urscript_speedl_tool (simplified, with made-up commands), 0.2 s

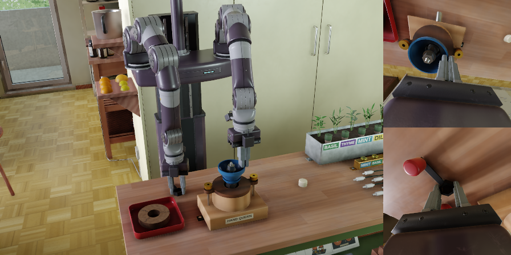R -91 789 1182, 3 100 -7, 99 -4 -10, 32. L 141 617 1072, 0 100 1, 96 0 26, 4. Base. Camera 807, -2 41 91, 100 5 0

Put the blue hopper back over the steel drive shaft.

right: speedl(in_tool([0.000, 0.000, 0.000, 0.00, 0.00, 0.00]), a=5)
right: rq_move(194)
left: speedl(in_tool([0.001, -0.001, 0.017, 0.00, 0.00, 0.00]), a=5)
left: rq_move(255)
set_base([0.000, 0.000, 0.00])
